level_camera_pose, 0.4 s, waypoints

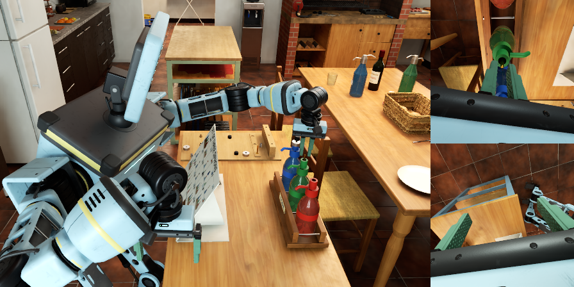R -90 582 522, 0 100 -1, -100 0 3, 110. L 338 655 1070, 1 100 -1, -98 1 20, 16. Base. Camera 941, 1 50 86, 100 -2 0
R477646380500600499400500503110 L585664518501600499402501520016 B500500500

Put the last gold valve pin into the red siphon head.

L576660531501600500400501504020
